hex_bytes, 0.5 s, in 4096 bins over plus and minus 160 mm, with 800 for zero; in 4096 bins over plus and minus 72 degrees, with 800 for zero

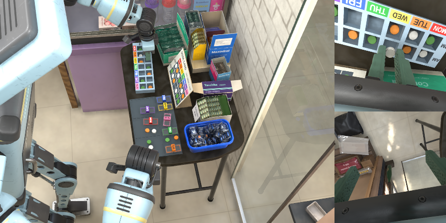R -41 1117 414, 0 100 0, -6 0 100, 110. L -53 1314 1086, 0 100 0, -15 0 99, 16. Base. Camera 2066, 2 85 52, 100 -2 0

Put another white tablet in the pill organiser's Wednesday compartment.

8008008008008008000008007FE8D4800800800C2D800800800
